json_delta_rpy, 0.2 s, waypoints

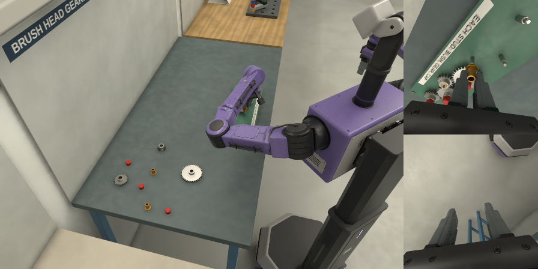R 362 -490 181, 0 0 -100, -9 100 0, 50. L 529 103 88, 24 -5 -97, 21 98 0, 15. Base. Camera -385 858 1063, 62 -34 -71, -50 -87 -1

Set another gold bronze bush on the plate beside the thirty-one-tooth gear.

{"right": {"position": {"x": 0.2, "y": -0.4, "z": -0.3}}, "left": {"position": {"x": 0.1, "y": -0.2, "z": -0.6}, "rotation": {"roll": 0.0, "pitch": 0.1, "yaw": 0.1}, "grip": 0.00}}
